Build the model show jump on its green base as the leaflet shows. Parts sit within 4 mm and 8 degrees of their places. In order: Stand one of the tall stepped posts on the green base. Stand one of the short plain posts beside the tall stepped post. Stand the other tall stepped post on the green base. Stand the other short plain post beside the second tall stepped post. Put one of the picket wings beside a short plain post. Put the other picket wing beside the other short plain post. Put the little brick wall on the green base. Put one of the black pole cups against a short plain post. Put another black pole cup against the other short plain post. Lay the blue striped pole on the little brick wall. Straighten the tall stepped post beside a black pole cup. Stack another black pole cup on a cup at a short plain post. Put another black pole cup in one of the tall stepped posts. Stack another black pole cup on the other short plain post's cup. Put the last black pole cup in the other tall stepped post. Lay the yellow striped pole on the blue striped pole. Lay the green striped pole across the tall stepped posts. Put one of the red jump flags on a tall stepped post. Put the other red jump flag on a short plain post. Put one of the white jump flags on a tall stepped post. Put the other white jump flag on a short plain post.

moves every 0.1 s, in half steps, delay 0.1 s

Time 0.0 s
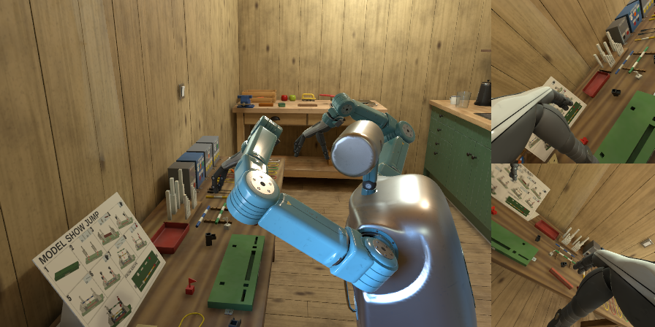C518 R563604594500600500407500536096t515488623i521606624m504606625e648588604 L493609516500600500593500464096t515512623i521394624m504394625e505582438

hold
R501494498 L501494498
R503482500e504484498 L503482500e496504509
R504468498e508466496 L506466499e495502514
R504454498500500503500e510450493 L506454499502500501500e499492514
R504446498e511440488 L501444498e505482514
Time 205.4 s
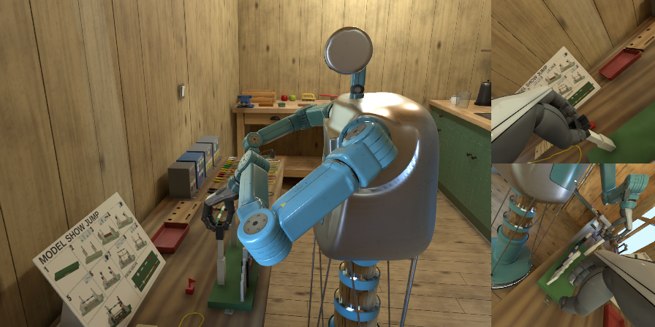C518 R507644586500600500490500400033t515523624i521570625m504571625e566576642 L481631501499600502600501490017t515471624i521440626m504439625e511600426

hold
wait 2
L500516500
L500536500
L503554500
L502560501
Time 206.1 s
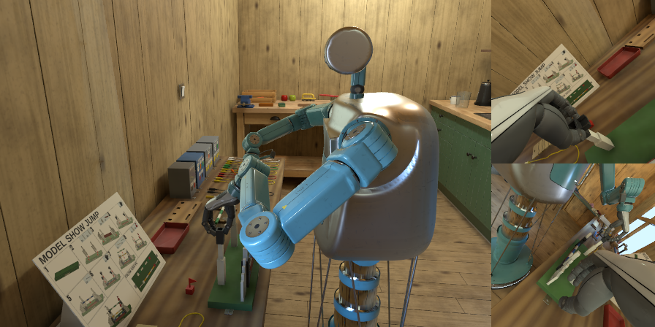C518 R507644586500600500490500400033t515523624i521570625m504571625e566576642 L481636501499600502600501490017t515471624i521440626m504439625e512601426

L502554501
L500540500e508508496
L500528500
L500520500
L501512498
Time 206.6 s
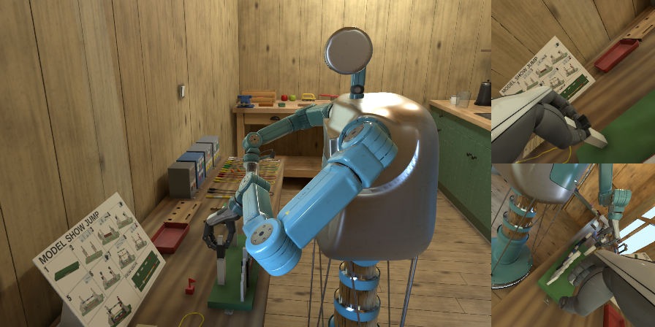C518 R507644586500600500490500400033t515523624i521570625m504571625e566576642 L481647501499600502600501490017t515471624i521440626m504439625e515605425

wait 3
Lt501491498i500506498m500503499
L500500500t500501500i500501500m500501500
Li500499500m500499500
Lt500501500i500498500m500498500
Lt500501500i500497500m500497500
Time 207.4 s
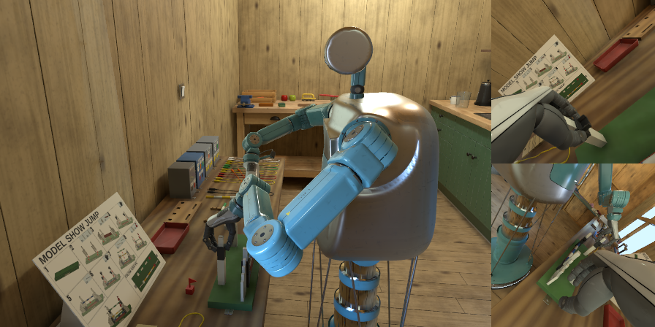C518 R508644586500600500490500400033t515523624i521570625m504571625e566576642 L481648501499600502600501490020t515473625i521439626m504438626e516606425

Lt500502500i500497500m500497500
Lt500506500i500491500m500493500
Lt500504500
Lt500502500i500495500
hold
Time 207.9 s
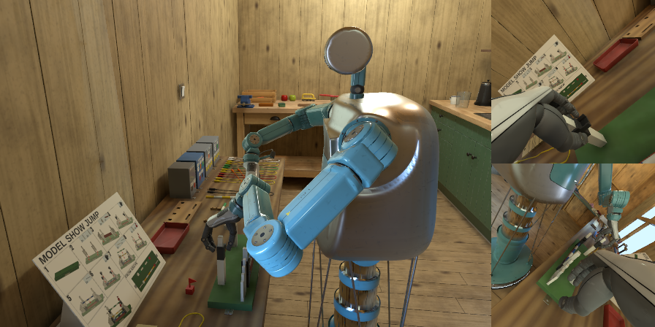C518 R507644586500600500490500400033t515523624i521570625m504571625e566576642 L481648501499600502600501490033t515478625i521430626m504430626e516606425

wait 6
L500492500
L500478500
L500460500500504500500
L500440500498510499500
L490422500498518499500
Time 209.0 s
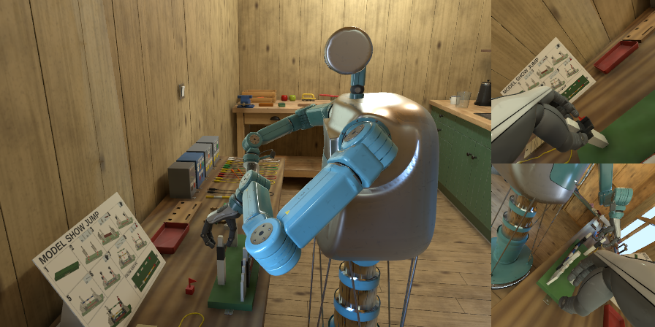C518 R507644586500600500490500400033t515523624i521570625m504571625e566576642 L481643501499600502599501489033t515477625i521429626m504430626e515604425

L477412501498528499500e471448486
L454420498500532500500e473442483
L428440496500532500500
L408462496498532499500
L396478495498532499500
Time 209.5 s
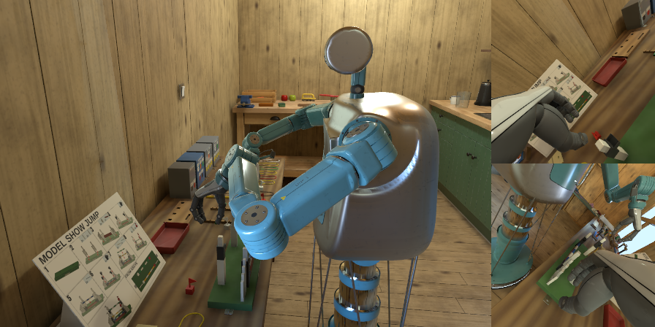C518 R508644586500600500490500400033t515523624i521570625m504571625e566576642 L472624501500600501594500466033t515477625i521429626m504430626e509592421

L398488496500530500500
L404492496502528501500
L421496496502524501500
L444498498499518502500
L468500499499510502500
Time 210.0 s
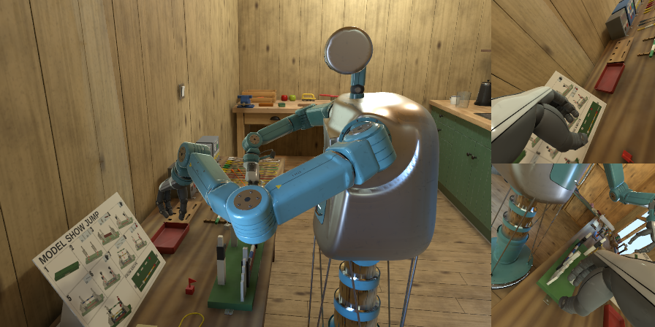C518 R507644586500600500490500400033t515523624i521570625m504571625e566576642 L447620499501600500582499443033t515477625i521429626m504430626e504585425

L487498500
hold
hold
hold
B500497500
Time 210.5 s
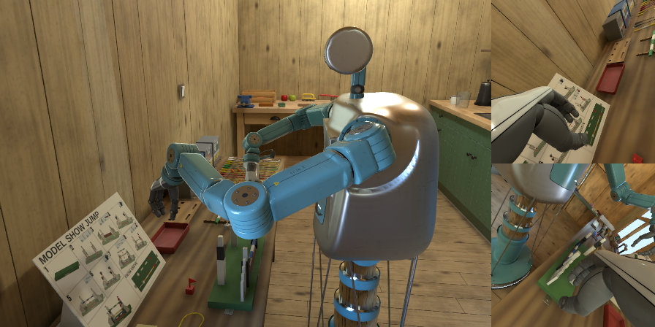C518 R507644586500600500490500400033t515523624i521570625m504571625e566576642 L442620499500600500579500439033t515477625i521429626m504430626e503585427

B500489500
B500478500
B500466500
B500456500
L500500503 B501448500
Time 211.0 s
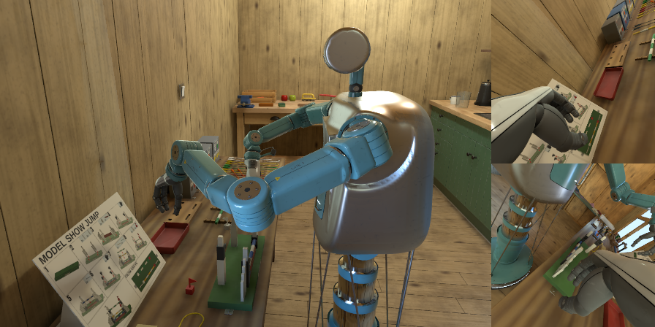C518 R509644597500600500490500400033t515523624i521570625m504571625e568576651 L444620510500600500579500439033t515477625i521429626m504430626e504585435

B501442501
B500437501
B500435500
B500435500
B501438500
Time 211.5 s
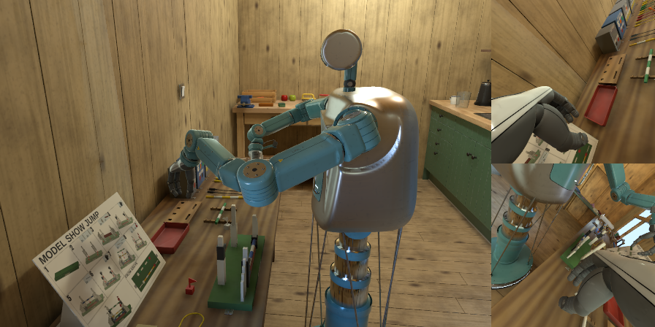C518 R513644630500600500490500400033t515523624i521570625m504571625e572576683 L448620543500600500579500439033t515477625i521429626m504430626e508585467

B501442501
B500448501
B500456500
B500466500
B500477500
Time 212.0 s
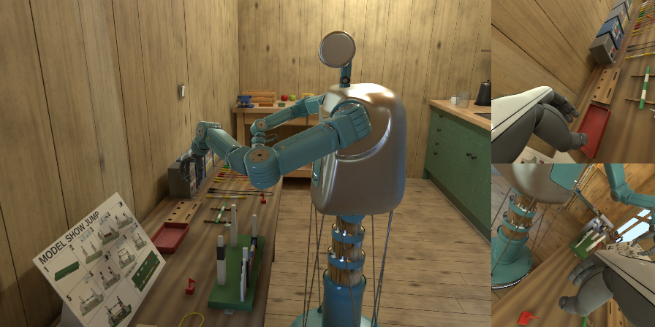C518 R517644659500600500490500400033t515523624i521570625m504571625e575576713 L452620572500600500580500439033t515477625i521429626m504430626e512585497

R498498496501500498500 B500489500
hold
hold
hold
hold
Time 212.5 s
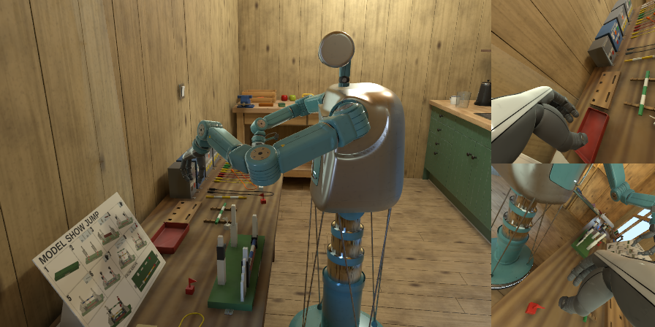C518 R517644663501600501490501400033t515523624i521570625m504571625e576576719 L452620575500600500580500439033t515477625i521429626m504430626e513585503

hold
hold
R500500503500502500500i500501500m500501500
R500504517500510497500t500499500i500502500m500502500
R499508539500520497500
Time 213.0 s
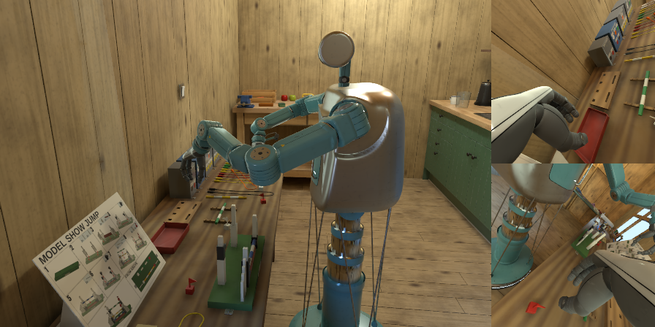C518 R517644663501600500489501401033t515523624i521571625m504571625e576576719 L452620576500600500580500439033t515477625i521429626m504430626e513585503

R498516566499536494500
R498522590496550492500
R495524608494560491500
R495526618494564491500
R497526622494566491500
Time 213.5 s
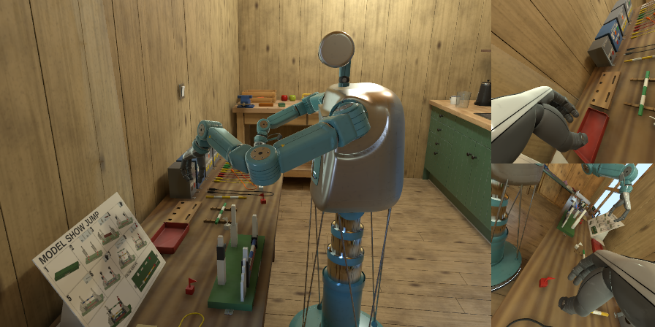C518 R516649685507600496450500413035t515522624i521572625m504572625e585573721 L452620576500600500580500439033t515477625i521429626m504430626e513585503

R498528623494568491500
R497528622493568492500
R497528622492566494500
R498528623491566496500
R499530622490566497500
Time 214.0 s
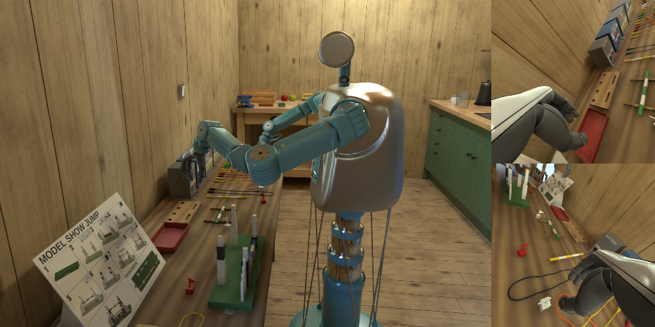C518 R516656717508598483409500458035t515522624i521572625m504573625e591572722 L452620576500600500580500439033t515477625i521429626m504430626e513585503

R499532612491562498500e486518495
R498532593493554500500e482526494
R497530565496534499500e483532490
R501530536498516499500e486534489
R499518514
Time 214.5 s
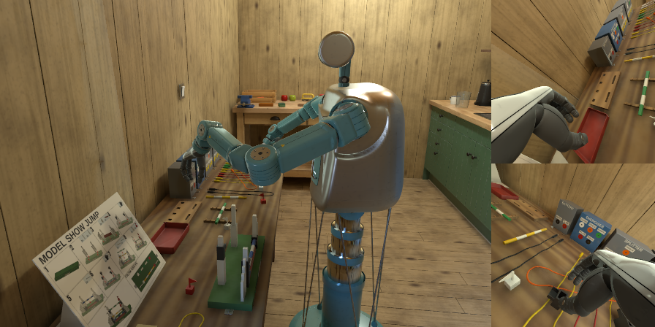C518 R515664741500596474400500502036t515522624i521572625m504573625e587578721 L452620576500600500580500439033t515477625i521429626m504430626e513585503

hold
R500500500
hold
R500502500t500502500i500498500m500498500
R500510497t501504500i500497500
R499520492t500501500i500498500m500498500
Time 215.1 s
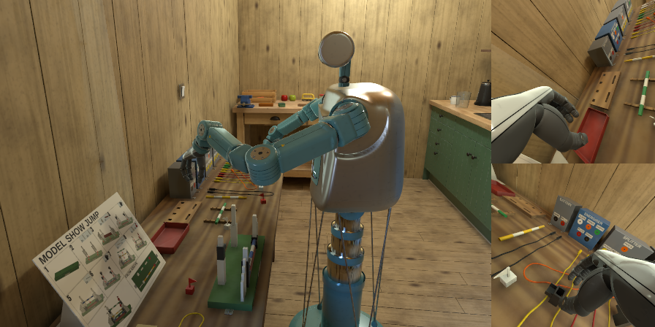C518 R515666742499597474400500503034t515523624i521571625m504572625e586581720 L452620576500600500580500439033t515477625i521429626m504430626e513585503

R498532489t500505499i500497499m500498499
R498538489t500499500i500501500m500499500e494534488
R500534490i500501500e497534488
R500526493
R501512496
